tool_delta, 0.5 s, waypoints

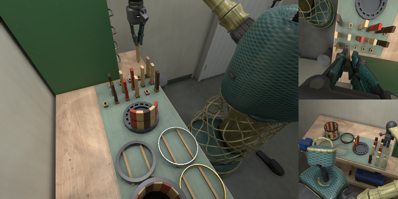R -54 361 709, 0 100 -1, -96 0 -28, 13. Base. Camera 653, 1 76 65, 100 -1 0

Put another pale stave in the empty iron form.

R590546442499499593494 B500500500
